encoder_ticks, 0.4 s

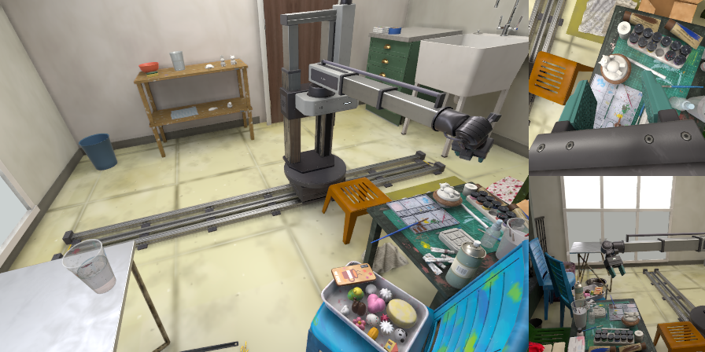R joints -4 238 226 42 -105 74, 856 177 305, -31 63 -71, 90 44 0, 56. Torso joints 405. Base. Camera 1429 -689 797, -81 18 -56, 27 96 -8
2001,238,226,2528,850,2889,56,405,0,0,2048

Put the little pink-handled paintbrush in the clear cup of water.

2001,238,226,2528,850,2889,56,391,0,0,2048
